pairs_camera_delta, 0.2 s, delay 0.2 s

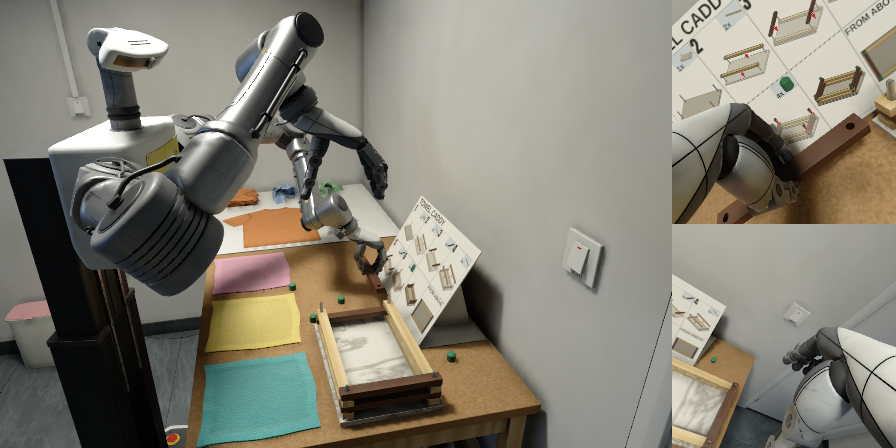R 9 -58 792, 2 92 39, 100 -4 3, 104, tips 9 -10 133, 25 112 135, 7 113 135, -11 113 131. L 104 141 1419, 3 92 39, -99 9 -14, 19, tips 16 -33 133, 25 -69 135, 6 -68 135, -11 -67 132. Base. Camera 771, -2 -92 -39

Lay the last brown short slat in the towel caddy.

R: position x=+0 y=+0 z=+0 rotation rx=+0.0 ry=+0.0 rz=-0.1 | L: position x=-5 y=-55 z=-36 rotation rx=+0.3 ry=+3.0 rz=+1.7 grip=-15 thumb thumb_x=+1 thumb_y=-22 thumb_z=-8 index index_x=-1 index_y=+13 index_z=-4 middle middle_x=+0 middle_y=+6 middle_z=-2 ring ring_x=+0 ring_y=+5 ring_z=-2
